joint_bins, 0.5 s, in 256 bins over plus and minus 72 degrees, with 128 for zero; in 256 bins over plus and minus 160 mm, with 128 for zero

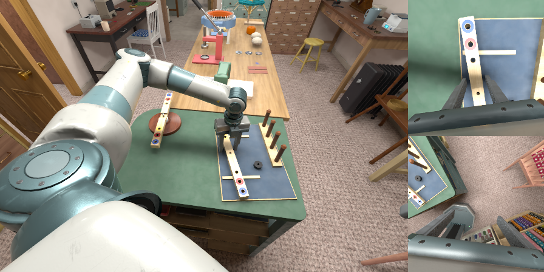R joints 103 51 -85 127 -74 97 -103, 467 -234 296, 0 0 -100, 0 -100 0, 128. L joints 81 52 -101 110 -102 75 -69, 548 293 31, 0 0 -100, 77 -63 0, 56. Torso joints 782. Base. Head 41 48. Camera 115 52 646, 50 44 -74, 66 -75 0

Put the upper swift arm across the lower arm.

128 128 128 128 128 128 128 255 128 128 128 128 128 128 128 1 128 128 128 128 128 128
